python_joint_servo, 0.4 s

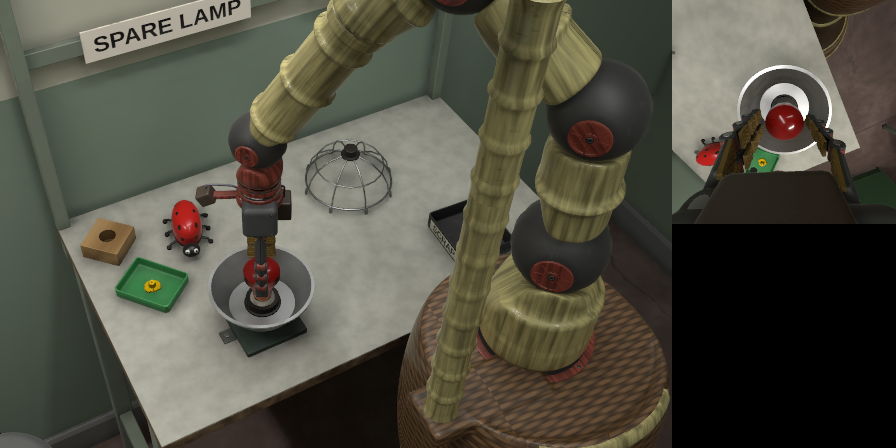R joints -43 2 39 109 0 30 155, 347 301 147, 0 0 -100, -93 38 0, 72. Torso joints 265. Camera -504 625 1241, 60 -32 -74, -43 -90 4
arm.servo_j([-0.759, 0.037, 0.674, 1.900, 0.004, 0.520, 2.712])
arm.gripper.move(0.072)
torso.move(0.265)

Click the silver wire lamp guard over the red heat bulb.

arm.servo_j([-0.760, 0.031, 0.671, 1.903, 0.003, 0.526, 2.715])
